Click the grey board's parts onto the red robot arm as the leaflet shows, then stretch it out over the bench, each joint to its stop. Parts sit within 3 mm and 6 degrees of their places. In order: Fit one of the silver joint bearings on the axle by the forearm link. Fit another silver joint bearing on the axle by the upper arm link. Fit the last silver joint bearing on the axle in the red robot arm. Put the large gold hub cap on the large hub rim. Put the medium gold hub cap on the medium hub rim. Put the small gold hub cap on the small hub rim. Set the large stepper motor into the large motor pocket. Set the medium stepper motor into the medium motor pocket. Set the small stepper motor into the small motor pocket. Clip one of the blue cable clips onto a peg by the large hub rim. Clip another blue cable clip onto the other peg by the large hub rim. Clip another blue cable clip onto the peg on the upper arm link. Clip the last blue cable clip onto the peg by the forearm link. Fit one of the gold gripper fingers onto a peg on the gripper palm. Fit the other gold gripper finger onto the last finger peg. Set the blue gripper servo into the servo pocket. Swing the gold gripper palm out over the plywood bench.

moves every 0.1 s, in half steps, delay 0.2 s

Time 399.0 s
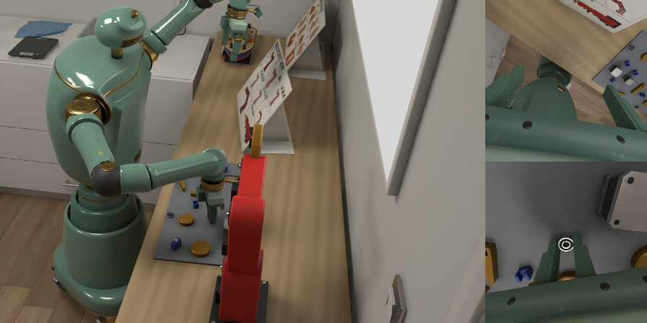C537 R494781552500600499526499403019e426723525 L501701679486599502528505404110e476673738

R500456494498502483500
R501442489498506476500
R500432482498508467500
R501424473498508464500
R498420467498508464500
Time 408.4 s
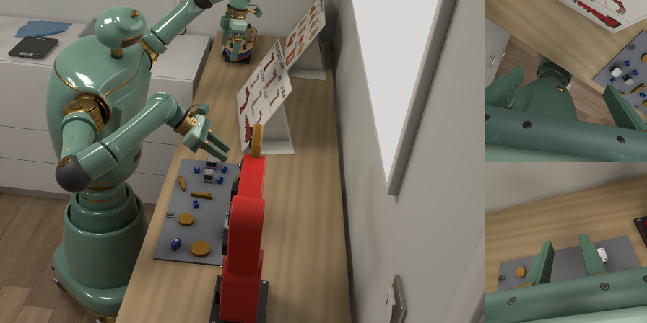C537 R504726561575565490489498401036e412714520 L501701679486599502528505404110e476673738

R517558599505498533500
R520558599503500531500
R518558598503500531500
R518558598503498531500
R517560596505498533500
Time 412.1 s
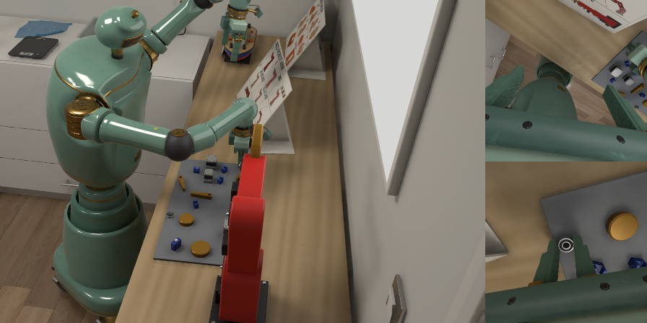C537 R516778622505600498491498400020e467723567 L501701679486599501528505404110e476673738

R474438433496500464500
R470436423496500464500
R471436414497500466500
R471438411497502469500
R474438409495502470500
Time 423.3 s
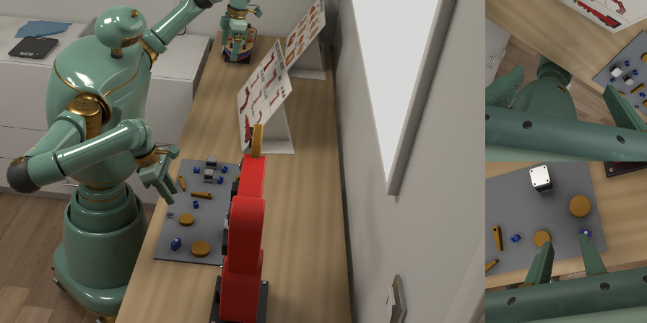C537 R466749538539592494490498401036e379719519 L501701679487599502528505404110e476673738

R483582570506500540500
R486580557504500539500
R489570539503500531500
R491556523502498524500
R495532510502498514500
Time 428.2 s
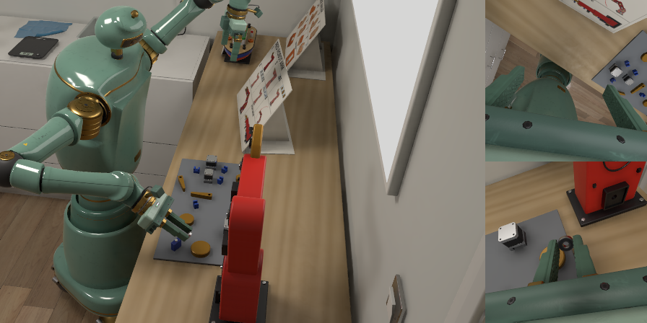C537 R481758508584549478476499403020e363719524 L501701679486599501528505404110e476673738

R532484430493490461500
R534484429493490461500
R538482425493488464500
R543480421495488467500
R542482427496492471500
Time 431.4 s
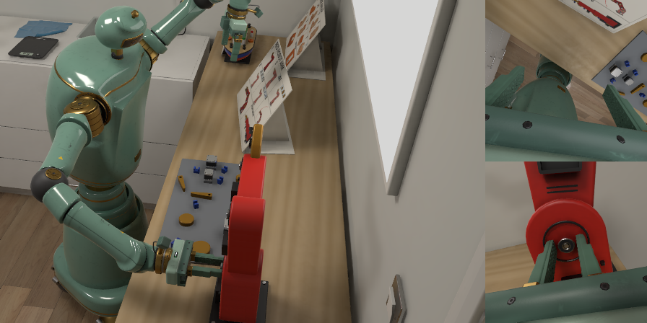C537 R503751476599502489489500401028e389725518 L501701679486599502528505404110e476673738

hold
hold
hold
R500500500500500500481
hold
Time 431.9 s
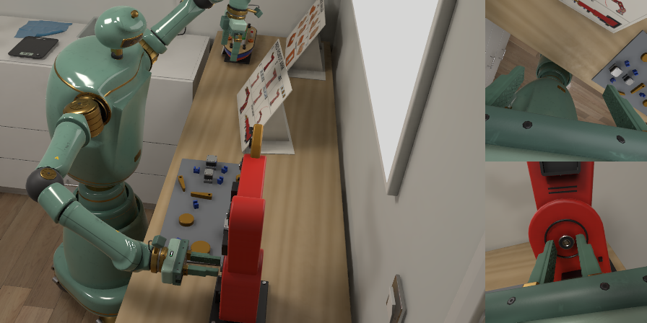C537 R500751477599502489489500401028e387725518 L501701679486599502528505404110e476673738

hold
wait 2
R503498500
R506498500
R513500500
R517500498
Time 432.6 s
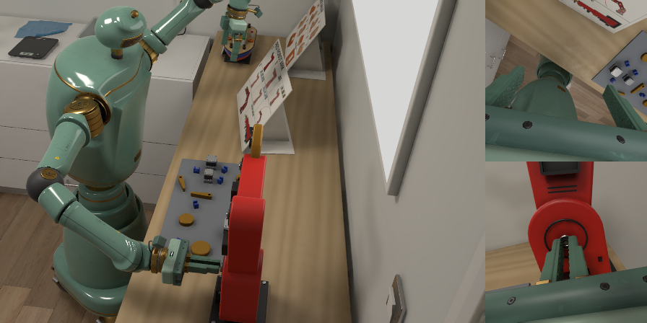C537 R501751476599502489489500401009e388725518 L501701679486599502528505404110e476673738

R524500498
R529500496
R529500496
R526500496
R517500496
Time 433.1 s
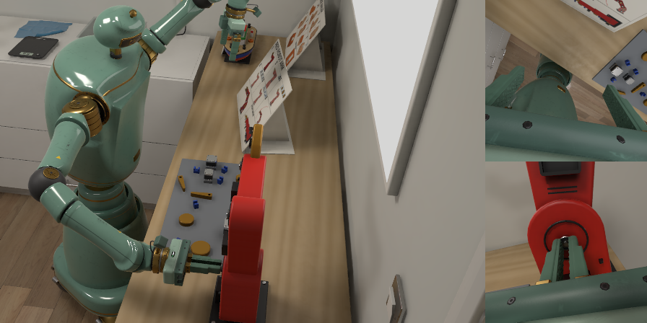C537 R501751476599502489489500401009e390725518 L500701679487599501527505404110e476673737

R509500498500502500500
R500500500
R493500501
R494500502
hold
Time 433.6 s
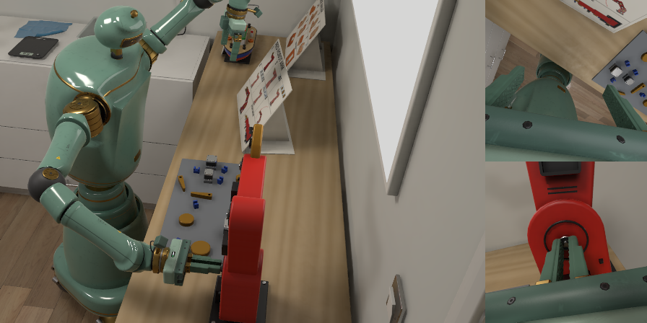C537 R501751477599501489489500401009e388725518 L501701679486599502528505404110e476673738

hold
hold
hold
hold
R496498501
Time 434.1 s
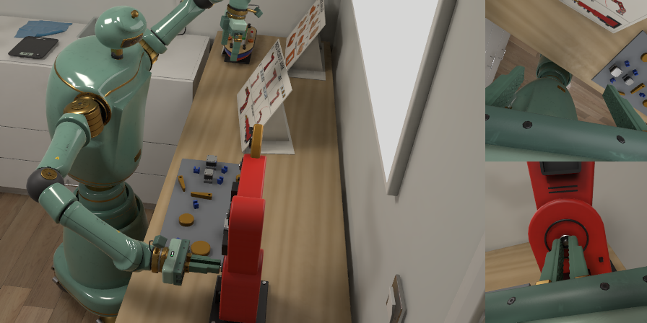C537 R501751477599502489489500401009e387725518 L501701679486599502528505404110e476673738

hold
R497500500
hold
hold
hold
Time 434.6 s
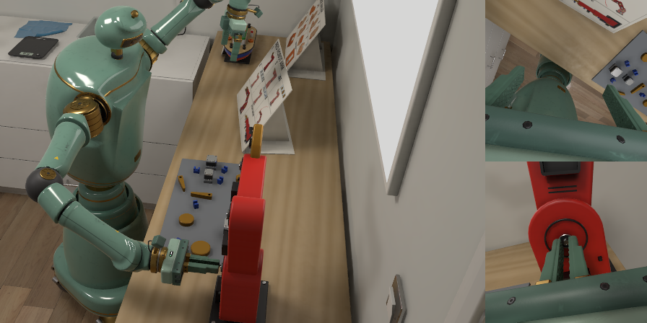C537 R500751477599502489489500401009e387725518 L501701679486599502528505404110e476673738

R487500506500500506540
R475506514500502513540
R474514531503506521540
R481522548504510526525
R490526559504516529500
R494528563505518533500
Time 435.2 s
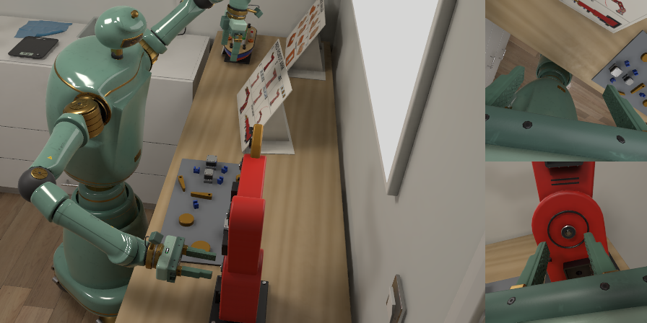C537 R496753481598513486486500401066e378726519 L501701679486599502528505404110e476673738

R496530566506514534500
R496534569507510536500
R497530564510504536500
R497528558509498538500
R498526549509494538500
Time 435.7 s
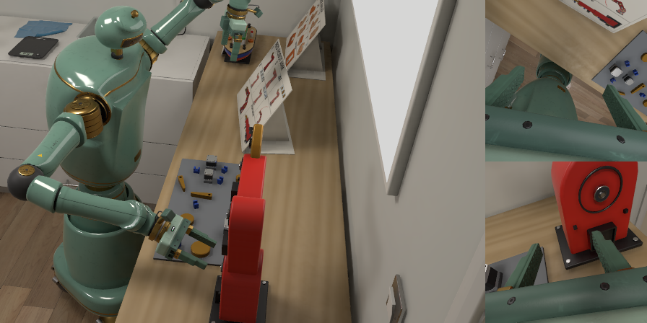C537 R495761497588541475473498404070e376725520 L501701679486599502528505404110e476673738

R498522544509492538500
R496518538509490538500
R494514536509490538500
R493514532507492536500
R494512529507492536500
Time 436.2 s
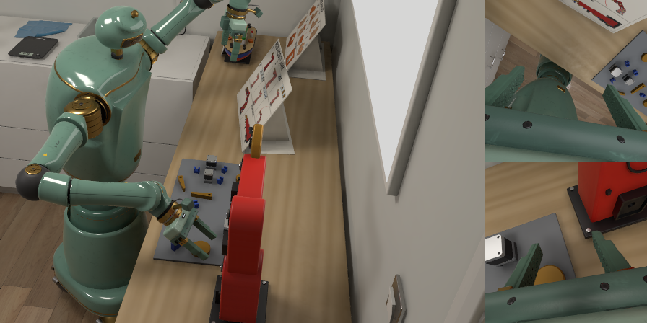C537 R494767509570569484480498402070e384723519 L501701679486599502528505404110e476673738

R492512528506494537500
R491510526506494537500
R491510523506494537500
R490508522506494537500
R487508522504496539500
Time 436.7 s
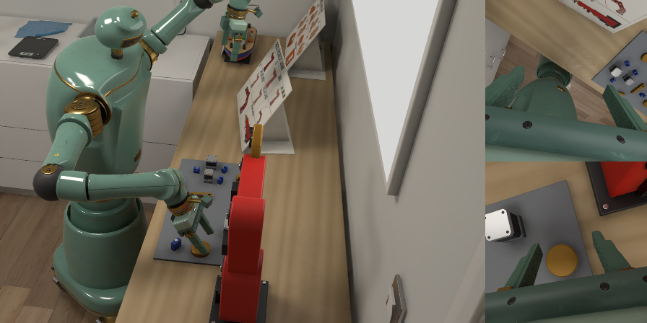C537 R492770516545589492487498401070e396722518 L501701679487599502528505404110e476673738

R486508517504496539500
R484508512503498537500
R483508504503498534500
R486508502504500529500
R490508501502500524500
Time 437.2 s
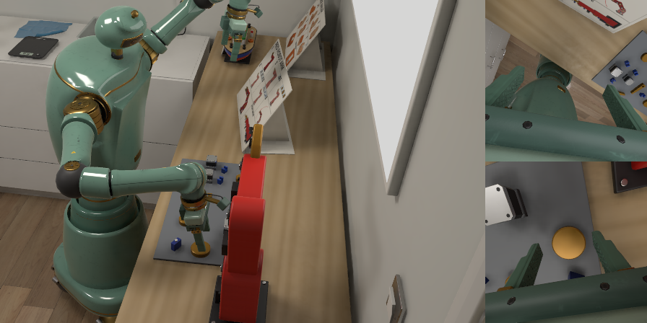C537 R488772521513599497490499400070e410719520 L501701679487599502528505404110e476673738

R494504500502500514500
hold
hold
hold
hold
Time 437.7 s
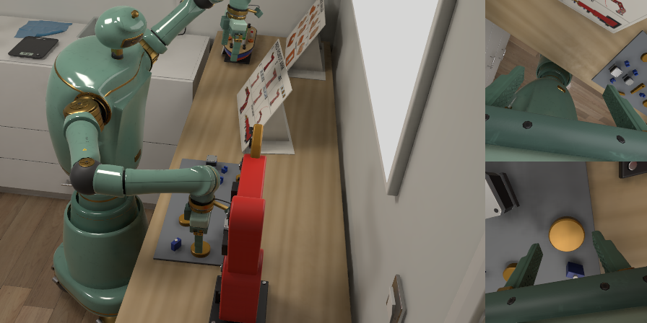C537 R487773520499600500491500400070e415718521 L501701679486599502528505404110e476673738

hold
R501500502
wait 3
R500510500500500500494
R500522500
R499528498
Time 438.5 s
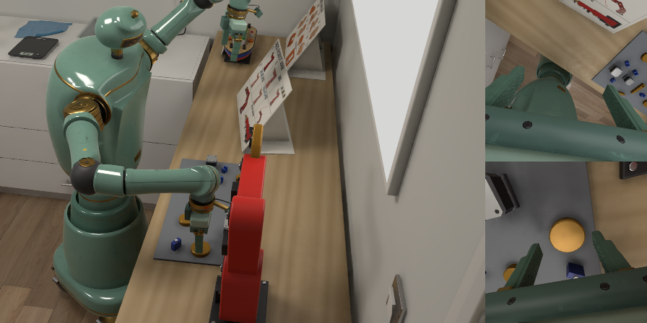C537 R487774521499600499491499400070e415719521 L501701679486599502528505404110e476673738

R499526498
R497522500
R498516501
R498508501
hold
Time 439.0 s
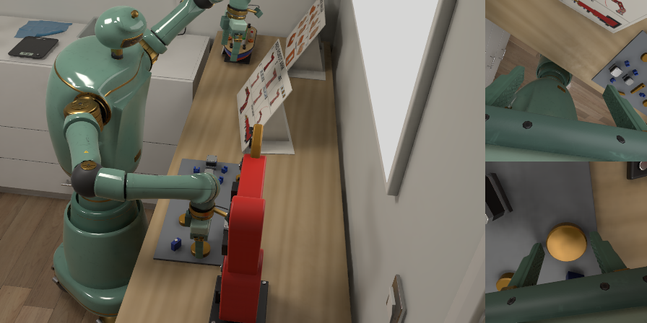C537 R487780520499600499491499400064e415721521 L501701679486599502528505404110e476673738

hold
hold
R500500500500500500460
R500500500500500500460
R500498500500498500460
R498498501500498500490
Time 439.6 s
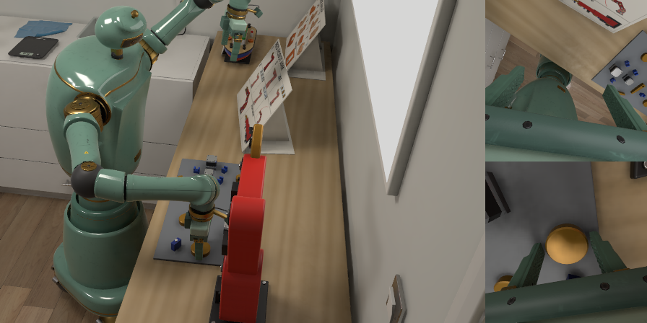C537 R487781520499600500491499400055e415721521 L501701679486599502528505404110e476673738

R500492500499500496490
R502480499498502491490
R502470493497500481500
R503468485496498471500
R502472472496498464500
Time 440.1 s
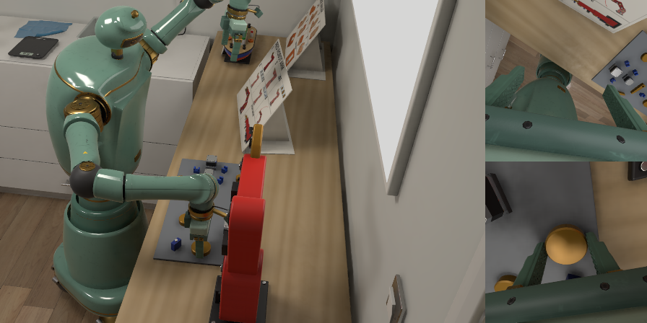C537 R488779520503600498491499400055e412721520 L501701679486599502528505404110e476673738

R503476461496496461500
R503482455497494460500
R502486451499494459500
R500490445499494459500
R502490441499494459500
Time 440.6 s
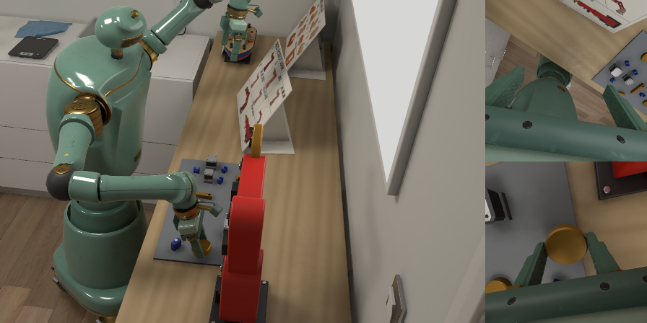C537 R489773511535594496494498400055e395723518 L501701679486599501528505404110e476673738

R500490436499496459500
R498488433499498459500
R499486432499498459500
R499482432499502459500
R501478433498504457500
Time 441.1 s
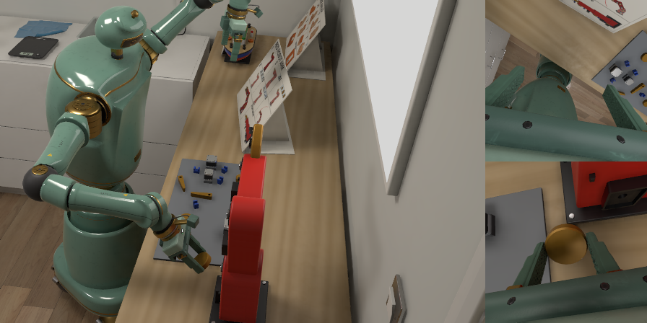C537 R489770495566575497498499400055e383724519 L501701679486599501528505404110e476673738

R502472441498506457500
R504466449499506459500
R507458459499506459500
R512452471496506459500
R517450483496506459500
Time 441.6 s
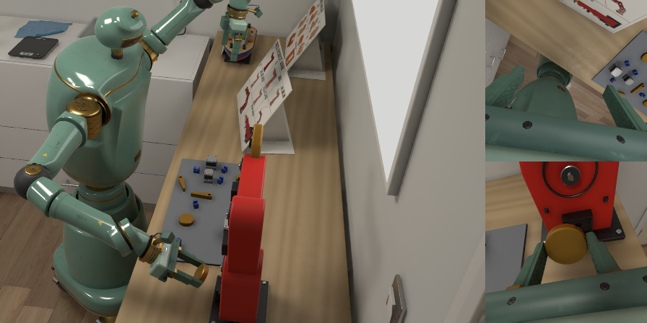C537 R490764480589546494494499400055e379724519 L501701679486599502528505404110e476673738

R520452493497504460500
R523458502497504460500
R523468502498504464500
R518478500498502470500
R513486500499502480500
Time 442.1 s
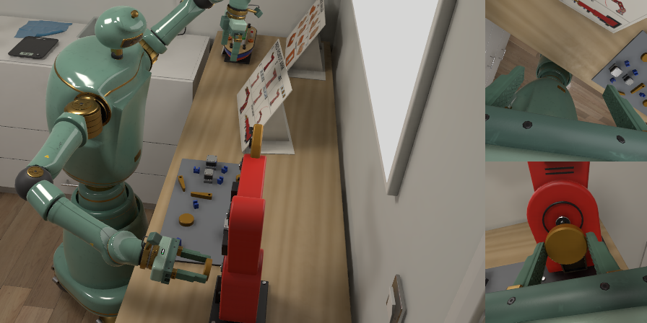C537 R495753477599513489490499401055e381725519 L501701679486599502528505404110e476673738

R504492499499502490500
hold
hold
hold
R507500499
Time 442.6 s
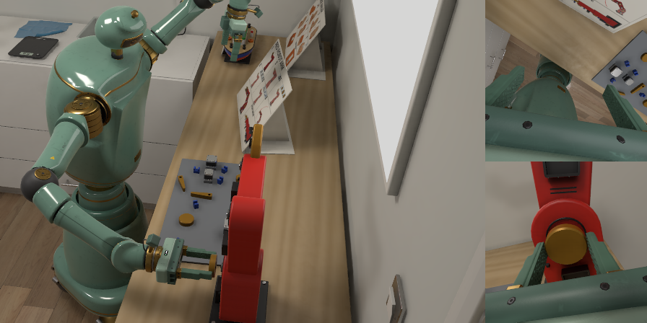C537 R497751477599501488488499401055e384726519 L501701679486599502528505404110e476673738

R514498498499498498500
R514498498
R510498499
R506498500
R506498500
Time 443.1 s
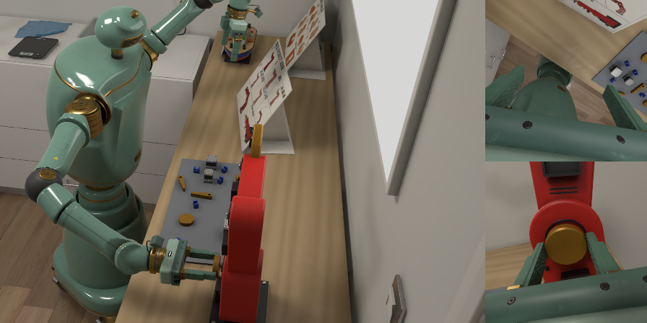C537 R500751476599500489489499401055e387726518 L501701679486599502528505404110e476673738

R507498499
R510498499
R513498500
R516498500
R520498499
